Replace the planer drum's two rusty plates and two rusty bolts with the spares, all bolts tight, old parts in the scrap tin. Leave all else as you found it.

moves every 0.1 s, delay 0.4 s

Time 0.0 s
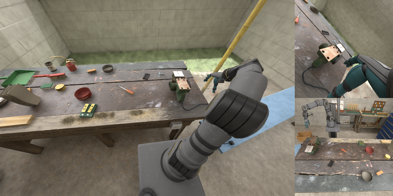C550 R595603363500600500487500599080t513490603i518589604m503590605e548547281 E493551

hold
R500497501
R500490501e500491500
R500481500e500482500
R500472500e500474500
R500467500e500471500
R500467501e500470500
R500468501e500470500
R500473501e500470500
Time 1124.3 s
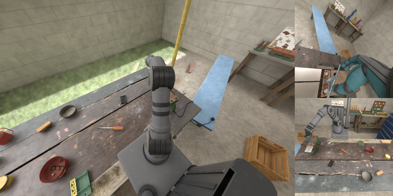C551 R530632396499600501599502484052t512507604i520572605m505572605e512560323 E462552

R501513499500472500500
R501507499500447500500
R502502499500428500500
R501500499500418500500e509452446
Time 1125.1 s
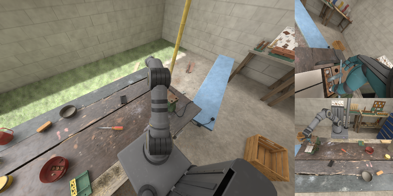C551 R530638396500600500597500475052t512507604i520572605m505572605e511563327 E462552

R500500500500431500500
R501499501501437500500
R502499502502442500500
R503499504502443500500e565514490
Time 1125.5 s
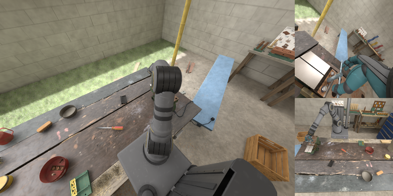C551 R531638396499600499581501558052t512507604i520572605m505572605e515552311 E462552

R502498505502440501500e585529491
R502495506502436502500e597546493
R502491506503429503500
R502490505503423503500
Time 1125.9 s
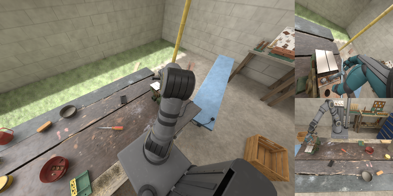C551 R530639396500600497525503597052t512507604i520572605m505572605e523550305 E462552

R503492504502418503500
R502496503501419503500
R502500501500439503500
R501502500499463503500
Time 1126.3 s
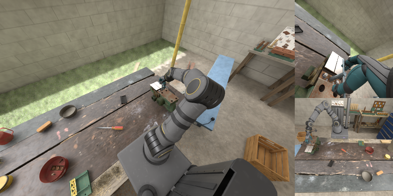C551 R529639397502600497461504592052t512507604i520572605m505572605e548560304 E462552

hold
R500500499
hold
hold
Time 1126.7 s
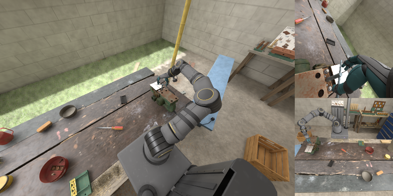C551 R530637398502600500407501536052t512507604i520572605m505572605e561581314 E462552

R500498500500525500500
R500497500500550499500
R501494498500571499500
R501492497500580500500
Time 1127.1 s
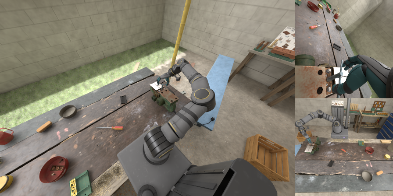C551 R530637398500600500402500522052t512507604i520572605m505572605e560584317 E462552

R501493496501582500500
R501493497501581500500
R502492497502576500500
R502488498503570500500
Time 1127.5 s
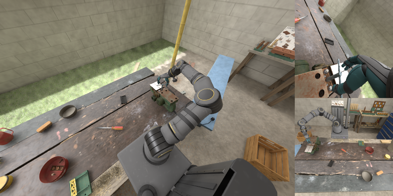C551 R530637398501600499417501555052t512507604i520572605m505572605e560576310 E462552

R501484499504565500500
R500485500504566499500
R500488501503569499500e470501514
R500492502502575497500e482509527
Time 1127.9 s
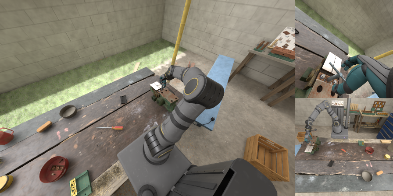C551 R530636397501600496485504599052t512507604i520572605m505572605e538554303 E462552

R500495502502580497500
R499497501501584496500
R497498500501586497500
R496499500500586497500
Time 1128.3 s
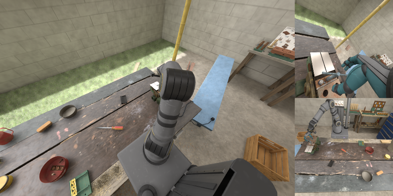C551 R530633396498600497551503586052t512507604i520572605m505572605e519549304 E462552

R496500500499586498500
R496503499498571498500e497551550
R496508499498546499500
R497513498
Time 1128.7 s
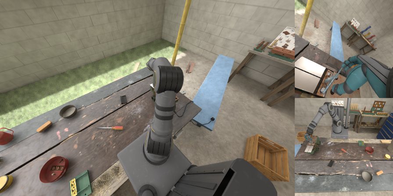C551 R530632396498600500598502520052t512507604i520572605m505572605e516555316 E462552

R499517499
R499515499499495500500
R500511500500481500500
R500505500500469500500
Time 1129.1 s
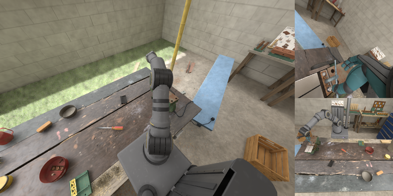C551 R530632396500600501584501445052t512507604i520572605m505572605e514569332 E462552

R501501499500462500500
R501500499500451500500
R502499500500438500500
R502499500500426500500e510460450
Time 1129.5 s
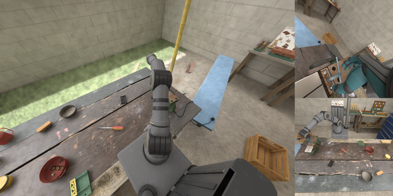C551 R529637396500600500583500444052t512507604i520572605m505572605e514570333 E462552

R502499500500419500500
R501499499500418500500
R500500500500419500500
R500500500500424500500
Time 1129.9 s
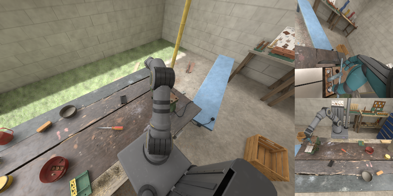C551 R530638396500600500599500487052t512507604i520572605m505572605e514561325 E462552

R500500501501430500500
R501499502501437500500
R502499504502439500500e565513487
R502498505502436501500
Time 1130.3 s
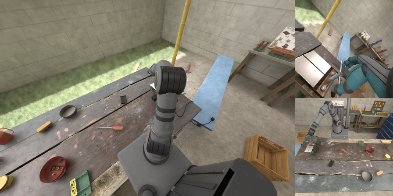C551 R530638396499600499576501565052t512507604i520572605m505572605e518551310 E462552

R502495506502431502500
R502490506503425503500
R503489505503420504500
R503492504502417504500
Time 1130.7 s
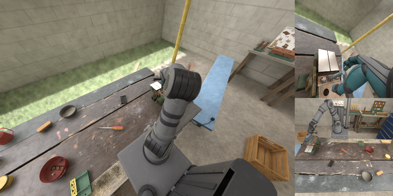C551 R530639396501600497515503599052t512507604i520572605m505572605e527550304 E462552

R502496503501419504500
R501500501500439503500
R500501499499467503500
R500500499499508502500
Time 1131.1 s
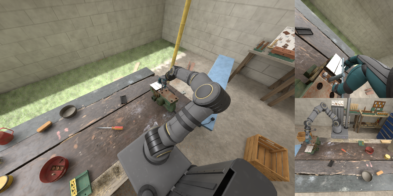C551 R529638397503600498444503583052t512507604i520572605m505572605e556567305 E462552

R501497499500543501500e503471467
R501494498500568500500
R501492497500580500500
R500492496500584501500
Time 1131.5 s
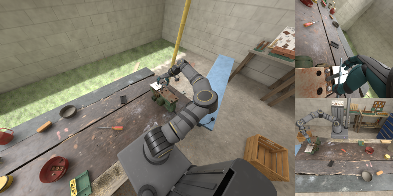C551 R530637398501600500404501527052t512507604i520572605m505572605e562585316 E462552

R500493496500585501500
R501492497502580500500
R502487498503574500500
R502483500504570499500
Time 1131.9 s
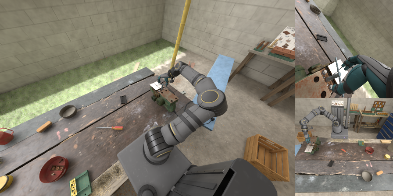C551 R530636398502600499430502572052t512507604i520572605m505572605e560572306 E462552

R501484501504570499500
R500489501504573498500e473503520
R500493502503578497500
R500495502502582496500
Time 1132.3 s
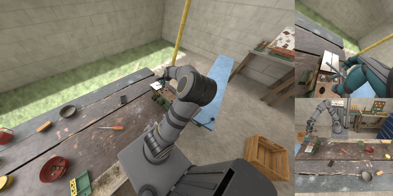C551 R530636396501600495507505600052t512507604i520572605m505572605e532551303 E462552

R498497501501585497500
R497498500500586497500
R496500500499587498500
R495501500499582498500e494555558
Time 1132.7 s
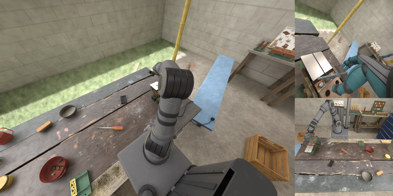C551 R530633396498600498572503570052t512507604i520572605m505572605e520550307 E462552

R495505499498561498500
R496509499498537499500
R498514498
R499517499
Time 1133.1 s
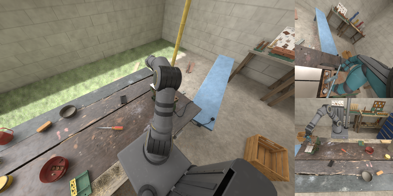C551 R530632396498600501599502489052t512507604i520572605m505572605e517560323 E462552

R499514499
hold
hold
R500501500
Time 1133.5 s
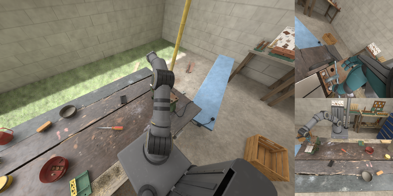C551 R529634396500600500580500440052t512507604i520572605m505572605e516571333 E462552

hold
hold
R501500500500475500500
R502500500500450500500
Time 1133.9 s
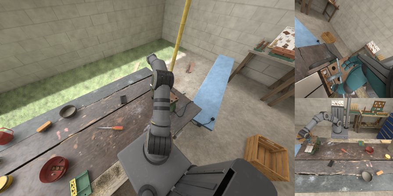C551 R529637396500600500579500439052t512507604i520572605m505572605e516572334 E462552

R502499500500429500500e505451454
R502498499500419500500
R501499499500416500500
R500499499500415500500
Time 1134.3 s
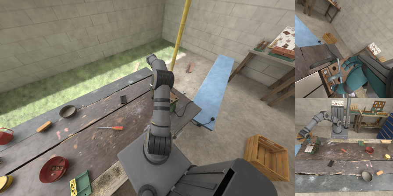C551 R529637396500600500585500447052t512507604i520572605m505572605e516572334 E462552

R500500499500415500500
R500500500500417500500
R500500500501422500500e524489468
R501499502501429500500
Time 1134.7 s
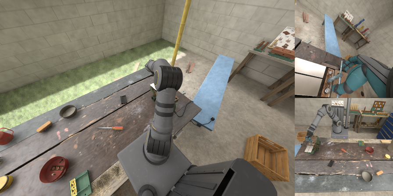C551 R531638396499600499597501525052t512507604i520572605m505572605e518558320 E462552

R502499503502434500500
R502498505502432501500
R502495506502427502500e610559490
R502491507503421503500e609582499
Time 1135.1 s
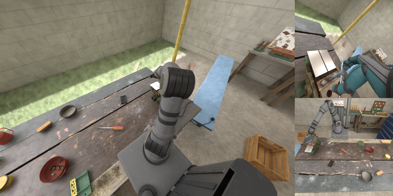C551 R530638396500600497544503590052t512507604i520572605m505572605e522550307 E462552

R504489506503418504500
R504491504503416504500
R503496502501419504500
R501500501500439504500
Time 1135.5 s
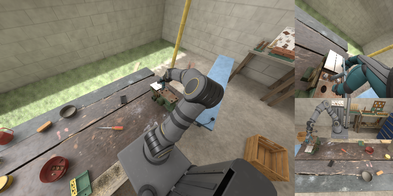C551 R529640396503600496473505596052t512507604i520572605m505572605e543556304 E462552

R500501500499467503500
R500500499499508502500
R500497498499543501500
R501494498500567500500e494445453
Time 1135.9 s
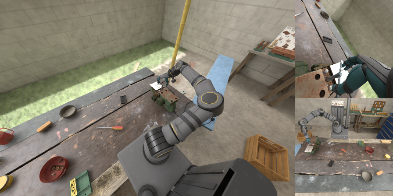C551 R530637398503600501410502543052t512507604i520572605m505572605e564581310 E462552

R501492497500579501500
R500492497500584501500
R500493496500585501500
R500492497501581500500
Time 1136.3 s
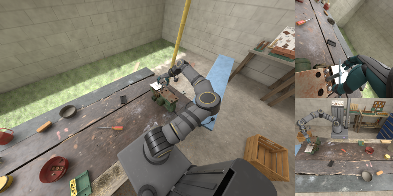C551 R530637398501600500412501547052t512507604i520572605m505572605e564585313 E462552

R501488498503577500500
R502484500504574499500
R501484500505575499500
R501488501504578498500e473504524
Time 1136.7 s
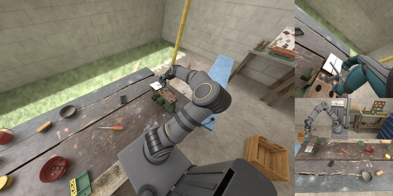C551 R530636397501600496478504597052t512507604i520572605m505572605e550561302 E462552

R500492502503582497500e486515538
R500495502502585496500e492525551
R498497501501586496500e492535559
R497499500500587497500
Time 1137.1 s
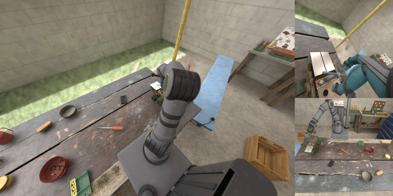C551 R530633396498600497552504585052t512507604i520572605m505572605e524549303 E462552

R496500499499587498500
R496502499498577498500
R495506499498554499500
R496511499
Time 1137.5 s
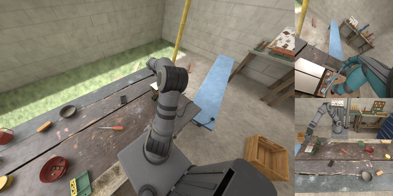C551 R530632396498600500599502516052t512507604i520572605m505572605e520555315 E462552

R497516499
R499516499499495499500
R501512500500469500500e505481485
R502507500500445500500e507463467
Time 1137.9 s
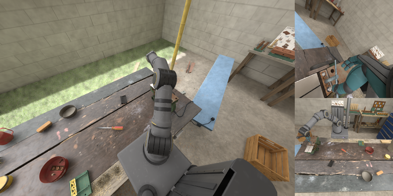C551 R530632396499600500583501444052t512507604i520572605m505572605e518569331 E462552

R502502499500427500500e509453453
R502500499500418500500
R501499499500415500500
R501499499500414500500
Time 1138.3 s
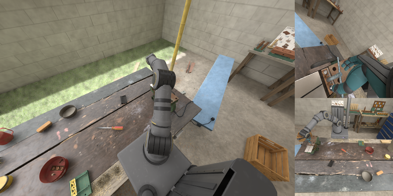C551 R530637396500600500587500451052t512507604i520572605m505572605e517571333 E462552

R500499499500414500500
R500500499500416500500e517483459
R500500501501422500500
R501500502501429500500
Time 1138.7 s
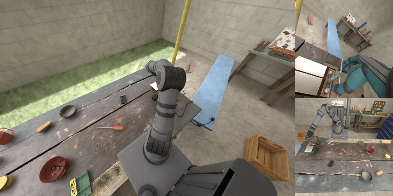C551 R531637397499600500595501532052t512507604i520572605m505572605e520557319 E462552

R502499504502431500500e579524484
R502497505502428501500
R503492506503423502500
R503489507503419504500
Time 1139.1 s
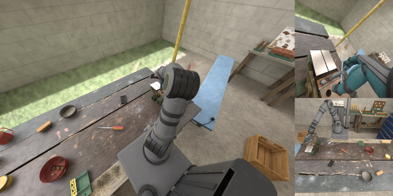C551 R530638396499600497537503593052t512507604i520572605m505572605e524550306 E462552

R504490506503417504500
R503495504501415504500
R501499501500427504500
R499502499500450504500
